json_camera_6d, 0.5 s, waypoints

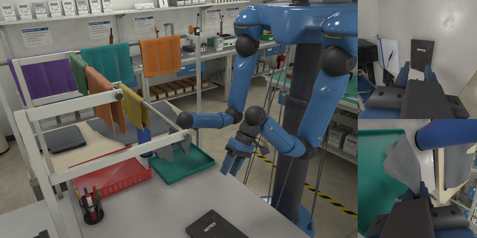R -27 121 1385, -25 52 82, -45 -81 38, 16. L 183 192 950, -38 91 18, 77 21 60, 40. Base. Camera 834, -5 -89 -45
{"right": {"position": [-0.027, 0.121, 1.385], "rotation": [-0.858, 0.271, -0.436, -0.449, -0.808, 0.381], "gripper": 0.016}, "left": {"position": [0.183, 0.192, 0.950], "rotation": [-0.511, -0.368, 0.777, 0.770, 0.207, 0.604], "gripper": 0.040}, "base": [0.000, 0.000, 0.000]}

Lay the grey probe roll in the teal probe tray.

{"right": {"position": [0.015, 0.177, 1.335], "rotation": [-0.858, 0.269, -0.437, -0.453, -0.798, 0.397], "gripper": 0.008}, "left": {"position": [0.183, 0.192, 0.950], "rotation": [-0.511, -0.369, 0.777, 0.769, 0.207, 0.604], "gripper": 0.041}, "base": [0.000, 0.000, 0.000]}
